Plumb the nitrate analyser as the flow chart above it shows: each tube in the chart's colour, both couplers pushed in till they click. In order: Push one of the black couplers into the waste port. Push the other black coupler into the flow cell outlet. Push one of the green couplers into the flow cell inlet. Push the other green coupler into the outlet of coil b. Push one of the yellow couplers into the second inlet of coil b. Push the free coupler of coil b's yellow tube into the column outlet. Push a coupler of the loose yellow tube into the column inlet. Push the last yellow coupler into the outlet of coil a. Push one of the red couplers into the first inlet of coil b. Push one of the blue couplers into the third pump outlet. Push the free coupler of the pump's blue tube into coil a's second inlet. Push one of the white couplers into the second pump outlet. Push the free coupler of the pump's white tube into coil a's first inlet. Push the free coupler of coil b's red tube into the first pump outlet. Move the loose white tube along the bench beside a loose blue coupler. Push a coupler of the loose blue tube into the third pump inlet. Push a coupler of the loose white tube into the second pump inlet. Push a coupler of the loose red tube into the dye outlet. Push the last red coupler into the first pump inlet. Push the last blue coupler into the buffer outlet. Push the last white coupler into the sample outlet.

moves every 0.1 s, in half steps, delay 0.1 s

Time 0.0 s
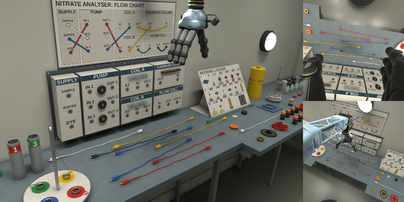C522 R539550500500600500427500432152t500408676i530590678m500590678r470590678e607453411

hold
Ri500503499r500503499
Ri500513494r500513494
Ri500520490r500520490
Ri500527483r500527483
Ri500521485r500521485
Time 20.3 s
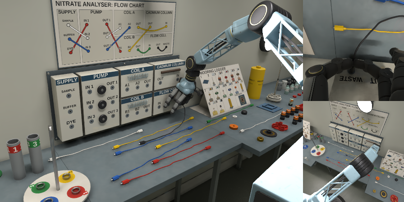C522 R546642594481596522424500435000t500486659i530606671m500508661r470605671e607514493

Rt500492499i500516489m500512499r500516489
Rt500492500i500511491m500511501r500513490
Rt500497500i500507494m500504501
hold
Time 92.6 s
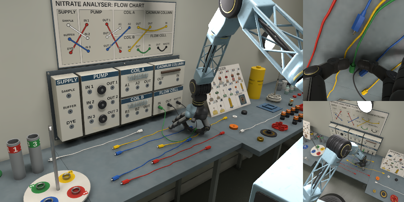C522 R559662548502598518408495539016t500479658i530624657m500519660r470624657e571497474

R497510503t500500499
R500510500
R500508500
hold
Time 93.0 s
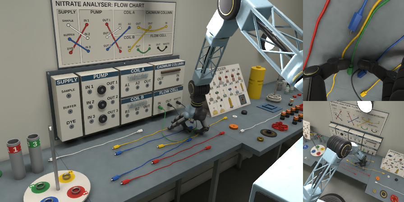C522 R559664549502598518408495539016t500479657i530624657m500519660r470624657e571499475

hold
Rt500500501
hold
Rt500501501m500499500
R503502501t500505500m500495500
Re493504499
R503502501500500500500m500495500
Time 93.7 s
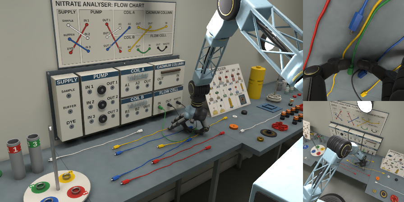C522 R560664549502598518408495539010t500482657i530624657m500515660r470624657e570499474

Rt500503501m500495500
R501502502t500503501m500495500
Rt500503500m500495500
R500494500t500504500m500495500
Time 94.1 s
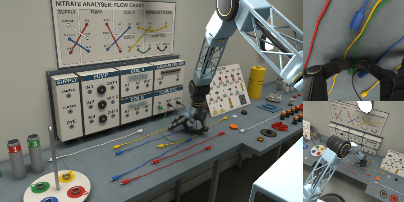C522 R560664549502598518408495539001t500485658i530624657m500510660r470624657e569499474

R500484500t500499500m500495500
R500468500m500495500
R500458500t500501500m500498499
R500460500t500505498i500499501m500495496r500498502
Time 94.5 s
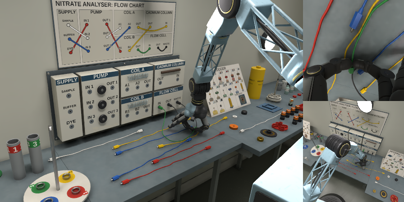C522 R560658549502598518408495539000t500484658i530624657m500507661r470624657e570495472

R500472500i500497502r500495504
Rt500505498i500496503r500494505
R501494502i500496503m500494496r500493505
Ri500493506m500493496r500494504
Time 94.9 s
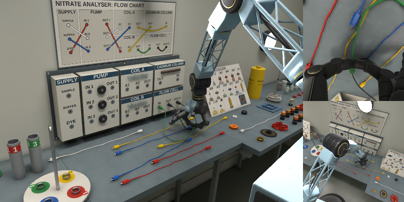C522 R560655549502598518408495539000t500486658i530620661m500507660r470618662e571493470

Rt500505497i500493505m500492495r500495504
Rt500506497i500494505m500491495r500497503
Rm500491494r500496503
R499492498t500507496i500497502m500490494r500496503
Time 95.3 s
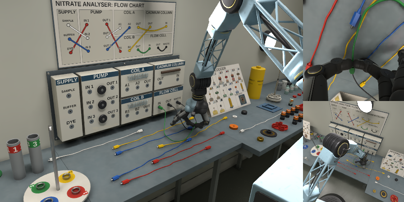C522 R560655549502598518408495539000t500486658i530614666m500507660r470613666e571493470

R499478498i500500499m500489493r500496502
R499454498t500507496i500501499m500488493
R498428496t500508495i500497501r500498501
R493406494i500495503m500487492
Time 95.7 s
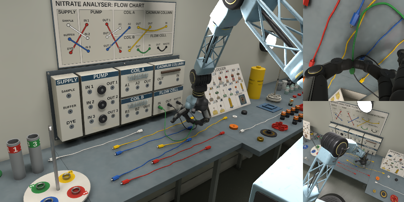C522 R560646549502598518408495539000t500487658i530612667m500507660r470609669e572487466

R489392490t500509495m500486491r500499501
R482390484
R474392477m500485491
R459406464499492498500t500507496i500501499m500489493r500501499
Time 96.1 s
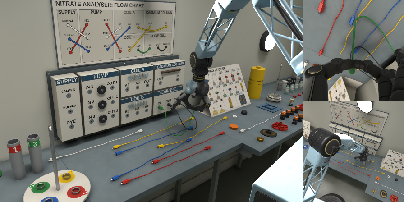C522 R556624546502598518408495539000t500487658i530608669m500507660r470608669e574474454

R441428448500476500500t500505497i500503498m500492496r500503498
R426460440502460499500t500504498i500506497m500494497r500506496
R416494442502448499500i500507496r500506496
R407526461504440500500i500505497r500506496
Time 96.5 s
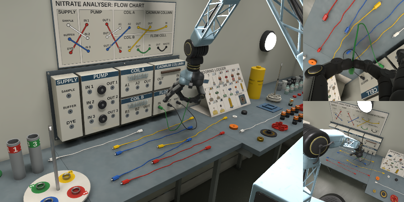C522 R542614534498598520401495514000t500486659i530614666m500507661r470613666e575466444

R406548488506436499500i500503498m500493496
R412558519509434500500i500502498m500494496
R416562541509434500500i500503497
R422564556511438499500i500503497r500501499
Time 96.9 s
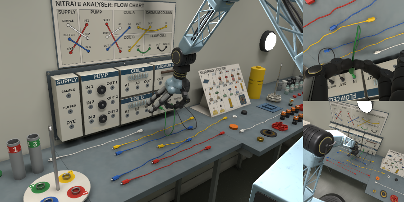C522 R523625536489597521405496468000t500486659i530615665m500507661r470616664e573474453

R428564564511444499500
R436562567512454501500
R445558567508470503500m500493496
R456546558505484502500t500505497m500492496
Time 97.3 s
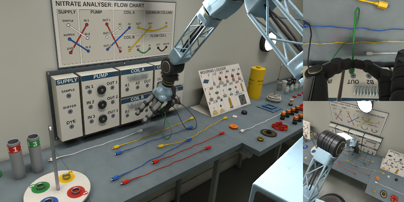C522 R510638548482596523421500439000t500486659i530615665m500507661r470617663e572489468

R469532543i500505496m500492495r500499501
R483518525t500506497m500491495
Rt500506496m500490494r500498502
Rt500507496i500503498m500489494
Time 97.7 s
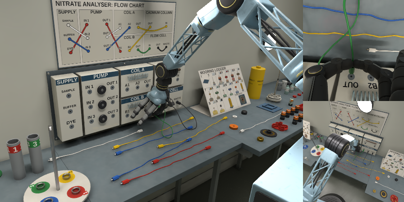C522 R505642554482596523422500437000t500486659i530617664m500507661r470616664e570496472

Rm500489493r500498502
Rt500508495i500501499m500488493
Rm500487492r500499500
Rt500509495i500499501r500502498
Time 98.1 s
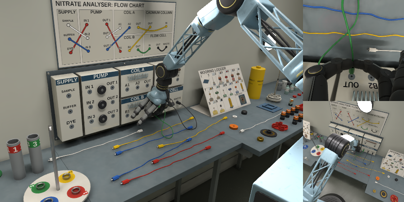C522 R505642554481595523422500437000t500486659i530618663m500507661r470614666e570496472

Rt500509494i500497502m500486491r500501499
Ri500498502m500485491r500497502
Rt500510494m500484490
Ri500498501r500496503
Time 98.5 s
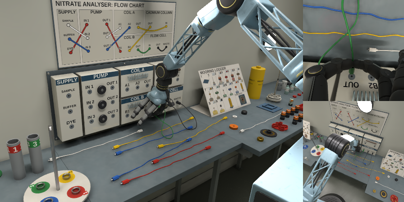C522 R505642554481595523422500437000t500487659i530616664m500507661r470613666e570496472

Rt500511493i500499500m500483489
R501500502i500499501r500498501
R495496509497496497500t500512493i500496503m500482488e495508504
R489494514494494496500t500512492m500481487r500498501
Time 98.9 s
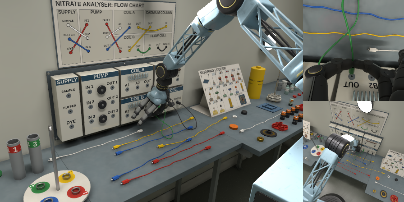C522 R505642555482596523423500437000t500487659i530614666m500507661r470610668e570497473

R487498515t500513492i500499500
R492504510497498499500i500499500m500480486r500498501
R493506508t500513491i500498501m500479486
R493506508t500514491i500496503m500478485r500498501
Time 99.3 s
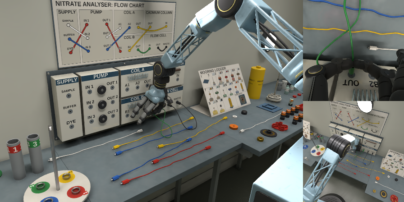C522 R503642558482596520424500435000t500487659i530611668m500507661r470608669e569500475

R493506508i500496503
R493502510t500515490m500477484r500499501
R495500509r500498501
R494498507m500476483
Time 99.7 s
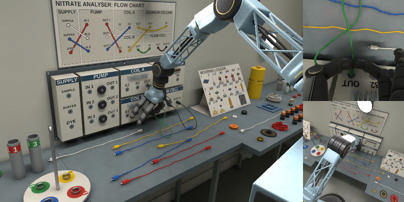C522 R502643559483597520424500435000t500487658i530607670m500507660r470606670e568502475

R493492508505500502500t500516489i500499500m500475482r500498501
R491488509507498506500r500499501
R489488510507498506500t500517489i500498501m500474481r500499501
R489492514t500517488i500498501r500498501
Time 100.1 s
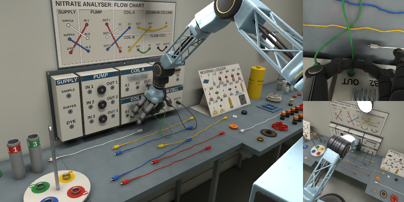C522 R502642559480595522425500434000t500487658i530605671m500507661r470605671e569500475

R485494516i500497502m500473480r500498501
R482494519t500518488m500472479r500498501
R484496518t500518487i500498501
R482494519t500517488i500498501m500473480r500498501
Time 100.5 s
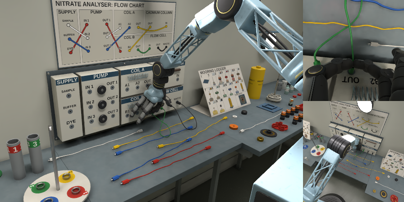C522 R501642560480595522425500434000t500487658i530603673m500507660r470603672e569501475

R480494523t500515490i500499500m500476483r500499500
R477494526t500513492i500502499m500479486r500501499
R477494526t500511493i500504498m500482489r500504498
Rt500510494i500505497m500484490r500506497
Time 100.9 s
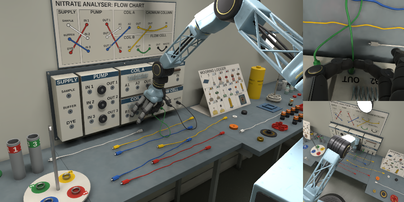C522 R500642560481596522424500435000t500487658i530604672m500508660r470603672e568502475

R489494514i500505497m500483490r500505497
R497496503
R499496503t500511493i500503498m500482489r500502499
hold
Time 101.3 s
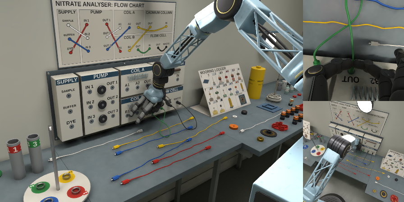C522 R500642560480595523425500434000t500487659i530608669m500508660r470608669e569501475

Rt500512492m500481488
hold
R500500500t500513492i500499501m500479487r500499501
hold
Rt500514491i500498501m500478485r500498501
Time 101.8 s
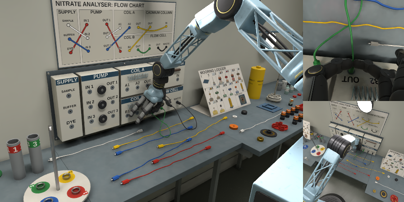C522 R501642560480595523425500434000t500487659i530609669m500507660r470609669e569500475

hold
R500500500t500515490i500498501m500477484
Rr500499501
Rt500516490i500498501m500476483
hold
Rt500516489i500498501m500475482r500498501
Rt500514491i500502499m500479485r500501499
Rt500505495i500510494m500492493r500509494
Rt500495499i500517488m500507498r500516489
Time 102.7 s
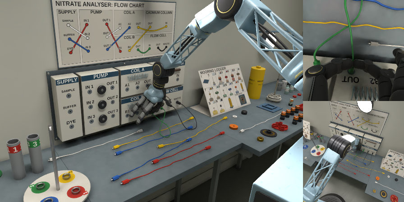C522 R501642560480595523425500434000t500487659i530606670m500507661r470606671e569500475

Rt500492500i500516488m500511500r500515489
Rt500492500m500512501r500511491
Rt500495500i500505496m500507501
Rt500498500m500502500
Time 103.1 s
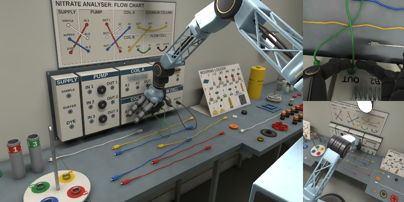C522 R501642560480595523425500434015t500480658i530623658m500518660r470623658e569500475

hold
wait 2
R502492499
R503480497
R509464487499492498500
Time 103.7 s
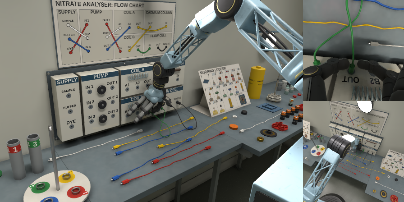C522 R501641560480595523425500434017t500479658i530625657m500519660r470625657e569499474

R520452471497482495500
R508462450496466491500
R479484430496450486500
R450508420493436485500
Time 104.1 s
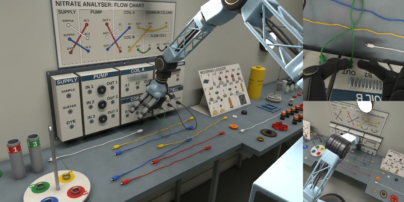C522 R503633552480596518437502422017t500479658i530625657m500519660r470625657e574493472

R436514419493430485500
R437516426493428490500
R434518429492426493500
R433520432490426493500
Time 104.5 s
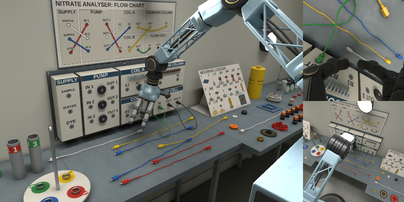C522 R490636536483598506482503402017t500479658i530625657m500519660r470625657e573498475

R431520428489428496500
R431522426491434500500
R431526428492440502500
R436532433493454503500
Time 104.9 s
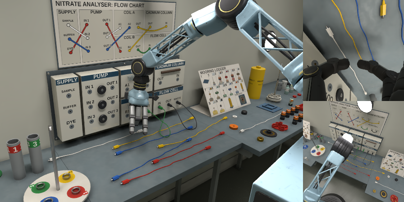C522 R477640521486599492532497405017t500479658i530625657m500519660r470625657e569508480

R443536443495474503500
R460534457498488501500
R475528474
R490520489
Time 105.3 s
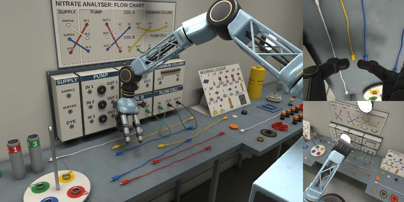C522 R466647510488598487549494413017t500479658i530625657m500519660r470625657e562515480

hold
hold
R500498500
hold
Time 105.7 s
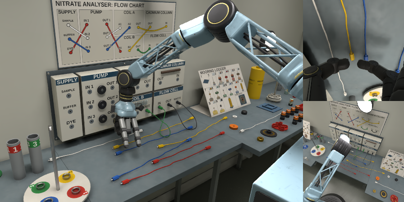C522 R466649509488598487548495413017t500479658i530625657m500519660r470625657e562515480

hold
hold
R498500501
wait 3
R500506500
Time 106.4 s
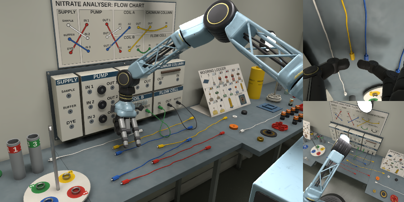C522 R465649509487598487548495413017t500479658i530625657m500519660r470625657e562515480

R498516501500498500500
R499534503500496500500
R497546503500494500500
R497554503500494500500
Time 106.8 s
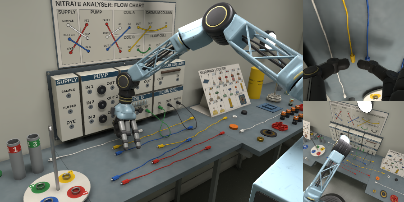C522 R465655509488598486551494414017t500479658i530625657m500519660r470625657e560520481

R497552503
R501540502
R500524500
R500510500
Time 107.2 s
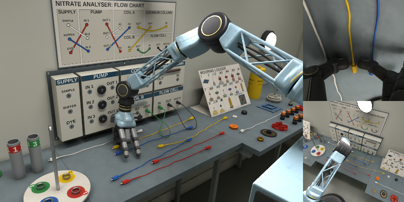C522 R465664510488598486552494415017t500479658i530625657m500519660r470625657e558526483

R500504500
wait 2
Rt500504500m500497500
Rt500505500m500495500
Rm500495500
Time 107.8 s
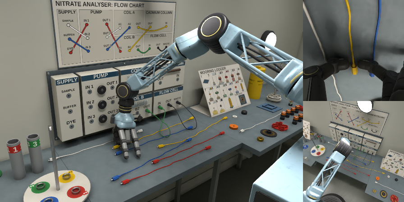C522 R465664510488598487552495415013t500481657i530625657m500517660r470625657e558526483

Rt500504501m500495500
Rm500495500
Rt500503501m500495500
Rt500503500m500495500
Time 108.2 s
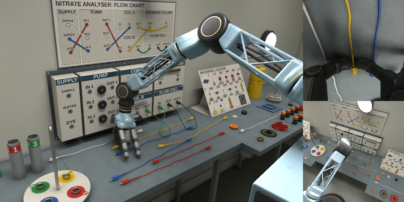C522 R465664510488598487552495415002t500485658i530625657m500511660r470625657e558526483

Rt500504500m500499500
Rt500501500
Rt500502499i500498502m500494497r500498502
Ri500496504r500496503
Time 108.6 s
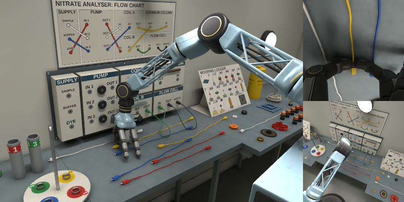C522 R465664510488598487552495415000t500487658i530625657m500511661r470625657e558526483

Rr500495504
R500496500t500502499i500498502r500496503
R500488500r500498502
R500474500r500498502
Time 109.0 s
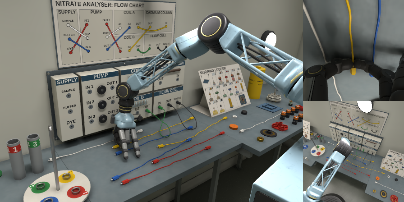C522 R465664510488598486552495415000t500487658i530621660m500509660r470620661e558526483

R500460500r500498502
R500458500i500499501r500497502e504470489
R502468499
R499480498i500498501r500498501
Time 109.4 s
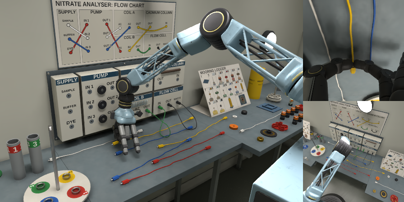C522 R465656510488598487552495415000t500487658i530621661m500509660r470617664e559520481

R500492500r500499501
Ri500499500
Ri500496503
hold
